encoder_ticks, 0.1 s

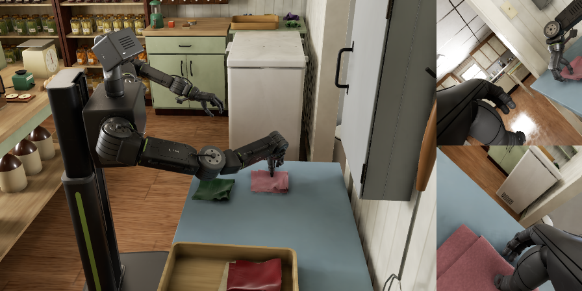R joints 68 1 -63 43 82 -66 -50, 614 53 773, 0 -4 -100, 17 98 -4, 28, tips 13 19 104, 20 60 105, 6 59 105, -8 34 55, -18 33 50. L joints 68 112 -84 142 29 -14 59, 406 320 926, 47 -17 -87, -82 28 -50, 34, tips 12 -16 104, 20 -62 106, 5 -63 105, -8 -34 55, -18 -33 50. Torso joints 616. Base. Camera 357 -1388 1675, 3 88 -47, 100 -5 -3
2817,2062,1331,2534,2976,1302,1481,28,13,19,104,20,60,105,6,59,105,-8,34,55,-18,33,50,2818,3319,1098,3658,2378,1891,2718,34,12,-16,104,20,-62,106,5,-63,105,-8,-34,55,-18,-33,50,616,0,0,2048

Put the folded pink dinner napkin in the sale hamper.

2818,2064,1327,2537,2971,1300,1486,23,13,21,104,20,59,105,6,58,105,-8,34,54,-18,32,50,2818,3319,1098,3658,2378,1891,2718,34,12,-16,104,20,-63,105,5,-63,105,-8,-34,55,-17,-32,50,616,0,0,2048
